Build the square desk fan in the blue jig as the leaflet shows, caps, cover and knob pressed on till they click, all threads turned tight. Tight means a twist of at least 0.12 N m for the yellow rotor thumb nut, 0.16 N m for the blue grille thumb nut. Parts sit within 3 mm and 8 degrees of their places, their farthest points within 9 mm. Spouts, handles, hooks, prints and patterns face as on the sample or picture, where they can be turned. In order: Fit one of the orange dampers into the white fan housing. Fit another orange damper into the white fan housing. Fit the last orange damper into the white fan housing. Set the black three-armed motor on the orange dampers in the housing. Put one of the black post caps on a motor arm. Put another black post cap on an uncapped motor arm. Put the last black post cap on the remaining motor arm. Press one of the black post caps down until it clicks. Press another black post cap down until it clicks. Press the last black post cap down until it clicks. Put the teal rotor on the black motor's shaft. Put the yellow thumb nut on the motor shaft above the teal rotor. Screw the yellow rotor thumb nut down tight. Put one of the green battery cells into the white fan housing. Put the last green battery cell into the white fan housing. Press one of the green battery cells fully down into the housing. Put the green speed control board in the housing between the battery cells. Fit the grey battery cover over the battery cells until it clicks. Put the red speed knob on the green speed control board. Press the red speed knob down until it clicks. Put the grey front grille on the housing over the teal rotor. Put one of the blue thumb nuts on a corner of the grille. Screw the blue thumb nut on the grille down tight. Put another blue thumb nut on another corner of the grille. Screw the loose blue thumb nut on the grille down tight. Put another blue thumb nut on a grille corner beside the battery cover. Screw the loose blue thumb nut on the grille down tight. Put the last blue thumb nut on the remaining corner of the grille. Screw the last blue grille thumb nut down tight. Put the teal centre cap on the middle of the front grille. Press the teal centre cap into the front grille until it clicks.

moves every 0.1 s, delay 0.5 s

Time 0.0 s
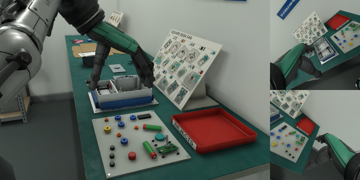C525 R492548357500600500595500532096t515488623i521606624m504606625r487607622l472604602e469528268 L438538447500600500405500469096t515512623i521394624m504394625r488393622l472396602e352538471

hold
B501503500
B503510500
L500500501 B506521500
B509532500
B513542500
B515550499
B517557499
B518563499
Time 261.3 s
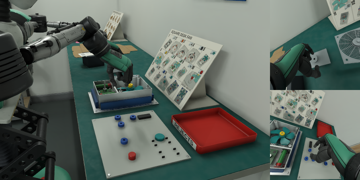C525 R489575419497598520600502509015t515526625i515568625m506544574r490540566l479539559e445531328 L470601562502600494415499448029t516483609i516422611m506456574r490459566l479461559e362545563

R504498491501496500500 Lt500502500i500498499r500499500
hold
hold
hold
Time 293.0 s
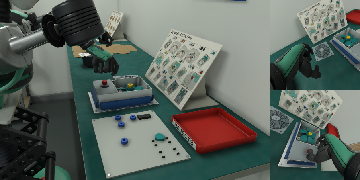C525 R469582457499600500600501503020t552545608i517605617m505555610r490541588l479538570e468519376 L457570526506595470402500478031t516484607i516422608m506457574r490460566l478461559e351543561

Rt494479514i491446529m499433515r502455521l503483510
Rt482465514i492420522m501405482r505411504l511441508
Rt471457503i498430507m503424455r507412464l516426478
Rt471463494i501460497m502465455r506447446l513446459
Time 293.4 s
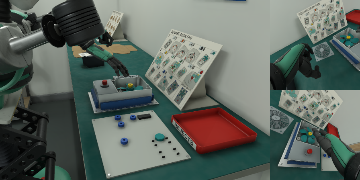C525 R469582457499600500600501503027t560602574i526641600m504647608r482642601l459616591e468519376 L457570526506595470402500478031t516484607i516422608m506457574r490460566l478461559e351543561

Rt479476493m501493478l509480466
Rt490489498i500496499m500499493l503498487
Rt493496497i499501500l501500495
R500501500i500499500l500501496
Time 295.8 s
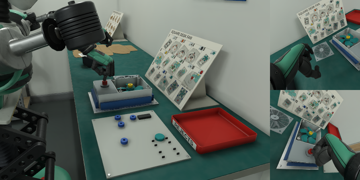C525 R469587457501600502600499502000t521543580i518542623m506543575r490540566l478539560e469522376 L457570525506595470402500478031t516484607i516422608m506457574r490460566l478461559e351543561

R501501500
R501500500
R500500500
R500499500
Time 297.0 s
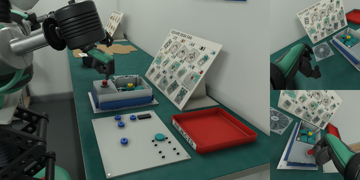C525 R470583457501600502600499502000t521544580i517551626m506543575r490540566l478539560e469521375 L457571526506595470402500478031t516484607i516422608m506457574r490460566l478461559e351543561

R500492500
R500497500
hold
hold
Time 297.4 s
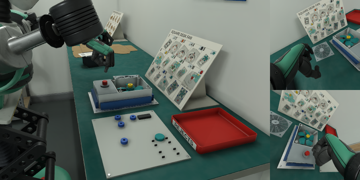C525 R470575457501600502600499502000t521544580i517548625m506543575r490540566l478539560e468517374 L457571526506595470402500478031t516484607i516422608m506457574r490460566l478461559e351543561

R499505500
R499510500
R498518499
R498523499
R497524499
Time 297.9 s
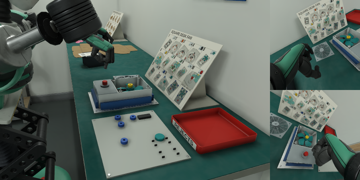C525 R470573457501600502600499502000t521544580i517547624m506543575r490540566l478539560e467516373 L457571526506595470402500478031t516484607i516422608m506457574r490460566l478461559e351543561

R497522499
R499517499
R500514500e501502503
R500512500
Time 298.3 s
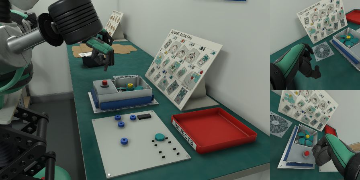C525 R469578457501600502600499502000t521544580i517547624m506543575r490540566l478539560e468519374 L457571526506595470402500478031t516484607i516422608m506457574r490460566l478461559e351543561

R499514500i500502501
R499517500
R499519500i499503501
R498519500i499503501
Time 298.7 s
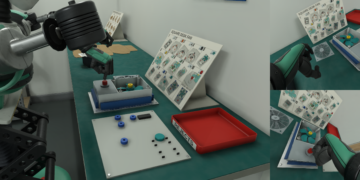C525 R469585457501600502600499502000t521544580i517547624m506543575r490540566l478539560e469522375 L457571526506595470402500478031t516484607i516422608m506457574r490460566l478461559e351543561

R502501501500500500500
Ri499505502
Ri499505502 L501500501
hold
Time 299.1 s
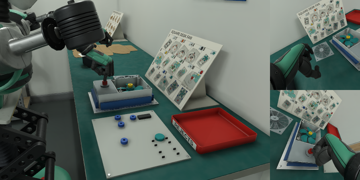C525 R469586457503600504600497502000t521544580i518544623m506543575r490540566l478539560e469521375 L457571525506595470402500478031t516484607i516422608m506457574r490460566l478461559e351543561

Ri499505502
hold
Ri499504501
R498500500499500501500
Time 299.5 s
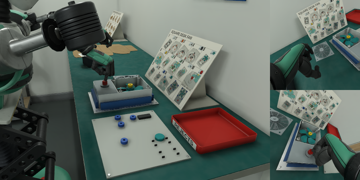C525 R470586457503600504600497502000t521544580i518545624m506543575r490540566l478539560e469522375 L457571526506595470402499478031t516484607i516422608m506457574r490460566l478461559e351543561

R496497500498499502500i500502501
R496489500498499502500i499503501
R498481500i500501500
R499481500500500501500i500499500
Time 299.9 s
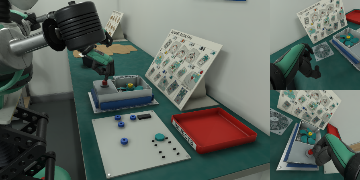C525 R470586457503600504600497502000t521544580i517547624m506543575r490540566l478539560e469522375 L457571526506595470402500478031t516484607i516422608m506457574r490460566l478461559e351543561

R499487500i500499500
R500494500
hold
hold
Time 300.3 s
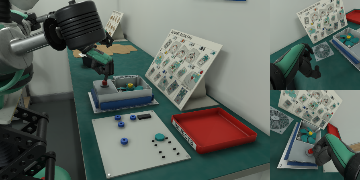C525 R469585457501600502600498503000t521544580i517550625m506543575r490540566l478539560e469521375 L457571526506595470402499478031t516484607i516422608m506457574r490460566l478461559e351543561

hold
hold
hold
hold
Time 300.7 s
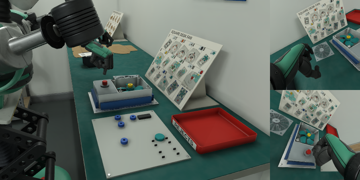C525 R469579457501600502600499503000t521544580i517547624m506543575r490540566l478539560e468519374 L457571526506595470402500478031t516484607i516422608m506457574r490460566l478461559e351543561

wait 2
R504499494500499500500 L505504499501500500500
R509497486501497500500e496500476 L511511498503499501500
R518496474504495501500e491506455 L521521496505499502500
R525494462505493501500e484513438 L529528495507498502500
R531494450507491502500e472523422 L538538494509497502500
R534492444508489502500 L543543493511497502500
R532492439508489502500 L545546492511497502500
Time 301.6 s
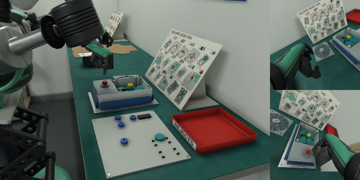C525 R469579457501600502600499503000t521544580i517547624m506543575r490540566l478539560e468519373 L458571526506595471402500478031t516484607i516422608m506457574r490460566l478461559e352543561

R529492437507489502500 L544545493511497502500
R526492435507489502500 L539540494510497502500
R524492435507489502500 L531534495508498501500
R520492441507490502500 L520523497505498500500
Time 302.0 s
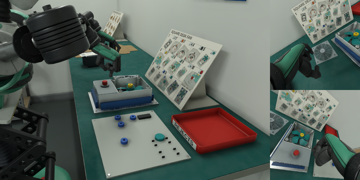C525 R480576440498599511599501515000t521544580i517547624m506543575r490540566l478539560e457527341 L471585524503598481403498475031t516484607i516422608m506457574r490460566l478461559e371542563

R516493450505491502500 L511514499503499500500e516501494
R512495465503494501500 L505506500
R509497478502496501500
R505498490
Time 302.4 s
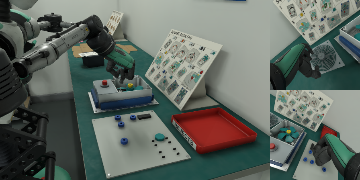C525 R491573416492597521595501530000t521544580i517547624m506543575r490540566l478539560e434541319 L487603522499600496404498472031t516484607i516422608m506457574r490460566l478461559e391545558

R501499496
hold
hold
hold
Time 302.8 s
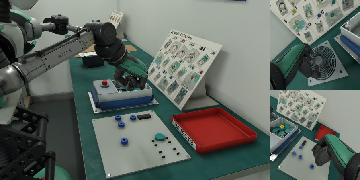C525 R497570399488596527592500540000t521544580i517547624m506543575r490540566l478539560e425546315 L491608522499600499404499471031t516484607i516422608m506457574r490460566l478461559e395545557

hold
hold
hold
hold
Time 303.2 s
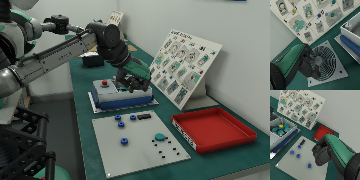C525 R498570396487595528591500541000t521544580i517547624m506543575r490540566l478539560e424546315 L491608522499600499404499471031t516484607i516422608m506457574r490460566l478461559e395545557

R500500500
L500501500
L500504499
L499509499
L499513499
L500513500
L500509500
L500505500
hold
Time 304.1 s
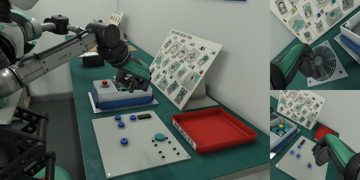C525 R498570396487595527591500541000t521544580i517547624m506543575r490540566l478539560e424546315 L491609521499600499404499471031t516484607i516422608m506457574r490460566l478461559e395546557

hold
hold
Lt501495499i501505500
hold
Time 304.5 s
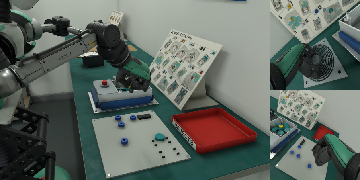C525 R498570396487595527591501541000t521544580i517547624m506543575r490540566l478539560e424546315 L491614521499600499404499471031t516484607i516422608m506457574r490460566l478461559e396548557

Li501505500
Lt500496500i500505500
Li500505500
Li500505500
Lt500502500i500501500
Lt500501499i500502499m500500499
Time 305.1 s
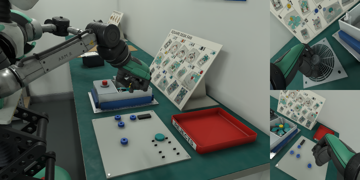C525 R498570396487595527591500541000t521544580i517547624m506543575r490540566l478539560e424546315 L491614521499600499404499471024t517480606i517426608m506457574r490460566l478461559e396548557

Lt500497499i501504498m500500497r500500497l500500497
Lt500495499i501505498l501500497
Lm500500497r500500497
L500497500t501494498i501507498m500500497r500500497l501499498
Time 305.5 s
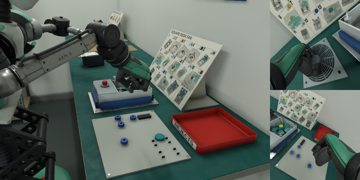C525 R498570396487595527591500541000t521544580i517547624m506543575r490540566l478539560e424546315 L491614521499600499404499471020t517478607i517430608m506457574r490460566l478461559e396548557

L500494500m500500497l501499498
L500489500m500500497r500500497l500500498
L499483498t500495499m500500497r500500497l500500498
L500475494m500500497l500500498
L501467488500499500500m500500497r500499497l500499498
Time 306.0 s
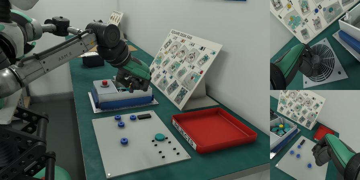C525 R498570396487595527591500541000t521544580i517547624m506543575r490540566l478539560e424546315 L491614521499600499404499471019t516478606i517431607m506456571r490460563l479461557e396548557

L502460481500498500500e508484496
L502459473500498500500t500495498m500499498l500499498e513482493
L503461463500498500500e521482488
L504470454500497500500m500499498r499499499l500499499e528485483
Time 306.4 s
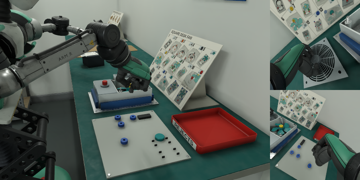C525 R498570396487595527591501541000t521544580i517547624m506543575r490540566l478539560e424546315 L491610521499600499404499471018t517477606i517431607m506456567r490460560l479460554e395547557

L505478447500496500500e535489477
L505487442500496500500e538491472
L505495439500496500500r500498499e540493466
L505499441500496500500e537494464
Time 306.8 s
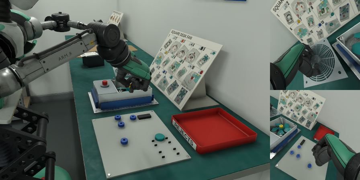C525 R498570396487595528591500541000t521544580i517547624m506543575r490540566l478539560e424546315 L492595514500600499405500469018t517477607i517432607m506456564r490459557l478459552e398541555

L504504448500497500500e532498465
L503509460500498500500e524502472
L502510473500498500500
L501509485
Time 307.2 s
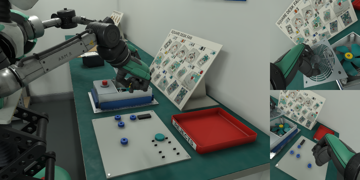C525 R498570396487595527591501541000t521544580i517547624m506543575r490540566l478539560e424546315 L494586494500600499407499464019t517477607i517432607m506455562r490458556l478458551e411536547

L500507494
L500504499
L500502500
hold
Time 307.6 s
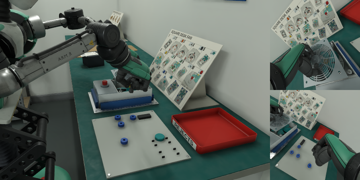C525 R498570396487595527591501541000t521544580i517547624m506543575r490540566l478539560e424546315 L496588471500600500408500460019t517477607i517432607m506455562r490457555l478458551e426535531

hold
hold
hold
L500500501499499501500
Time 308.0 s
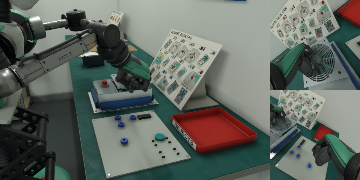C525 R498570396487595527591500541000t521544580i517547624m506543575r490540566l478539560e424546315 L496590469500600500409500459019t517477607i517432607m506455562r490457555l478458551e427536530

L500501501498499502500
L500503501498499502500
L499504501499499502500
L499506501
L499506500
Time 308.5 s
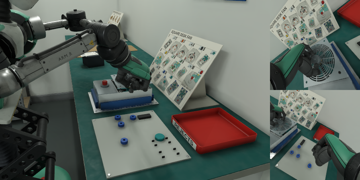C525 R498570396487595528591500541000t521544580i517547624m506543575r490540566l478539560e424546315 L496591468500600500409499459019t517477607i517432607m506455562r490457555l478458551e427536530

L500505500
hold
L500501500
hold
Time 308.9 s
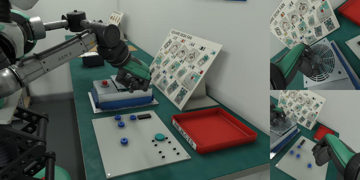C525 R498570396487595528591500541000t521544580i517547624m506543575r490540566l478539560e424546315 L496592469496600498410496457019t517477607i517432607m506455562r490457555l478458551e427538530

hold
hold
hold
L500500500
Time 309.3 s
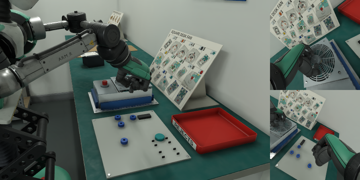C525 R498570396487595527591500541000t521544580i517547624m506543575r490540566l478539560e424546315 L496594469496600498410496457019t517477607i517432607m506455562r490457555l478458551e427538530

L501501500
L501503500
L501504501
L501505501
L501504501
L501503501
hold
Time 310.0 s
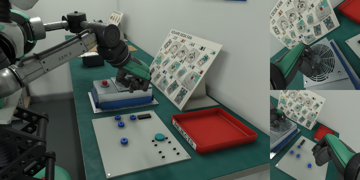C525 R498570396487595528591500541000t521544580i517547624m506543575r490540566l478539560e424546315 L496595469496600498410496458019t517477607i517432607m506455562r490457555l478458551e427539530

hold
Lt500496498i501505499
Lt500498499i500502500
Lt500501500i500499500
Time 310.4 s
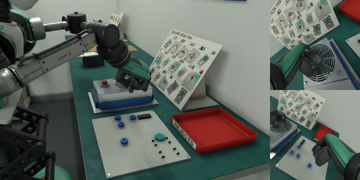C525 R498570396487595528591500541000t521544580i517547624m506543575r490540566l478539560e424546315 L496596469497600498410496458019t517477607i517432607m506455562r490457555l478458551e427539530

Lt500502500
Lt500502500i500498500
Lt500502500i500497500
L500501500t498505500i499493500m500501502r500501501l500501501
Lt498508501i499492500m500501506r500501502
Lm500502507r500502506l501502505
Lt500501500i499496500m500501507r500501504l501501503
Lm500500506r500502507l501501506
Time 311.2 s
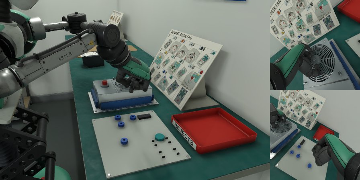C525 R498570396487595528591500541000t521544580i517547624m506543575r490540566l478539560e424546315 L497596469497600498410496457023t517480607i517429608m506455562r490457555l478458551e427540530

L500497500t501498499r500501505
L500492500i500498500l500501504
L500486500i500499500m500500501r500500502
L499483500i500501500e498490501
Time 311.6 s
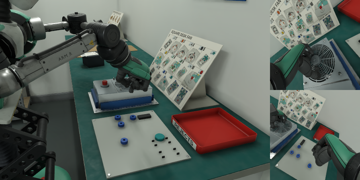C525 R498570396487595528591500541000t521544580i517547624m506543575r490540566l478539560e424546315 L497597469497600498410496457032t515487608i516423607m506457569r490459560l478460554e427540530

L499484500
L500488500
hold
hold
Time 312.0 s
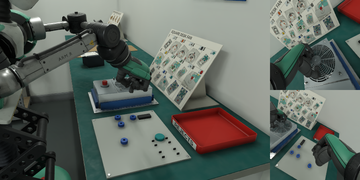C525 R498570396487595528591501541000t521544580i517547624m506543575r490540566l478539560e424546315 L497594469496600498410496457031t516485607i516420607m506457574r490460565l478461559e427539530

hold
Rt500500502i500504501
Rt499499516i498518504m500501511r500499505l500499501
Rt497482537i498537504m499514534r499501524l501497514
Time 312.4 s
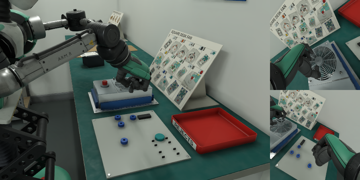C525 R498570396487595528591500541000t521544580i517547624m506543575r490540566l478539560e424546315 L497589469497600498410496457031t516485607i516422607m506457574r490460566l478461559e427536530

Rt495454540i502545501m498537546r497528550l499510538
Rt496450526i502537498m498557537r497555549l495544546
Rt497462507i502528495m499542516r498563527l494566526
Rt499482499i503517496m500526502r500537505l496550505
Rm500512499r500517498l499525493
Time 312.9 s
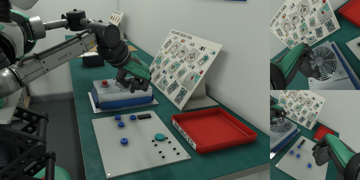C525 R498570396487595528591500541000t520542598i516563628m505545590r490538575l478537564e424546315 L497589469496600498410496457031t516485607i516422607m506457574r490460566l478461559e427536530

Rt500497499r500507499l500509496
hold
Rt500506502i500498501m500498500r500499500l500498501 L499499500
R499503499500497499500t500512501i500493501m500492500r500492500l500492504 L497498504499501500500
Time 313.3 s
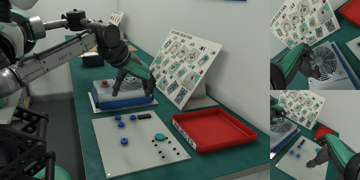C525 R498570396487595528591500541095t515491624i519604625m504599626r487600623l472596607e424546315 L497589469496600498410496457031t516485607i516422607m506457574r490460566l478461559e427536530

R498508498499494498500t500516501i500489501m500488500r500489500 L494496508
R497516495497488497500i500488500m500488500r500489500l500494503 L488494517498502499500
R495523492495482495500t500510500i500488500m500488500r500489500l500493503 L482490526496502498500
R493530490494477493500t500511500i500488500m500488500r500489500l500489503e492508498 L475487536495504497500e461499541
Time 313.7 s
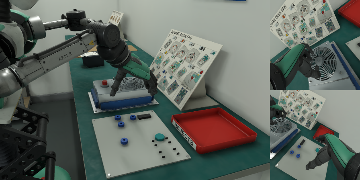C525 R498570396487595528591500541096t515488623i521606624m504606625r487606622l472604602e424546315 L497589469496600498410496457031t516485607i516422607m506457574r490460566l478461559e427536530

R492536488493473492500t500513500i500488500m500488500r500489500l501489502 L470485544494505497500e449499545
R492538487492471492500t500511500i500488500m500488500r500488500l500489500 L466485548494505497500e439501545
R492539487492470491500t500499500i500499500m500499500r500493500l500495499 L465484550494505497500
R492535488493473492500t500508499i500495500m500498500r500493500l500494500 L465485550494505497500
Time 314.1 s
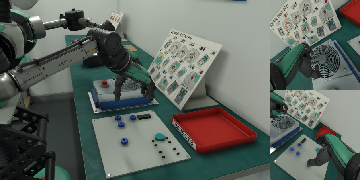C525 R497576394487597522583498555070t515506625i521591625m504591625r487592622l472594608e422547314 L492587475498600495409496460031t516485607i516422607m506457574r490460566l478461559e421536538

R494530490494478494500t500501500m500496500r500497500l500498500 L466484551493505497500
R495521493496485496500t500503500r500496500l500496500 L466484550493505498500
R497513496498491497500t500499500i500499500m500498500 L466485549493505498500
R499506498499496498500t501512498i500494499m500498499 L470486544494505498500
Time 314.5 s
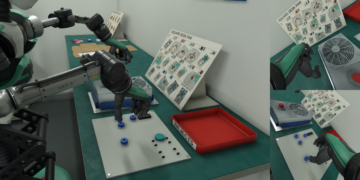C525 R495589389492599509560497580045t515518625i521577625m504578625r487579622l472580609e419549314 L481582491502599487406497466031t516485607i516422607m506457574r490460566l478461559e404536551

R500502499t500501500i501499500m500498500 L474488538495504498500
Rt500505499i500497499m500497499 L482491527497503499500
Rt499495501i500501501m500499501 L488495518498502499500
R500500500 L494497509
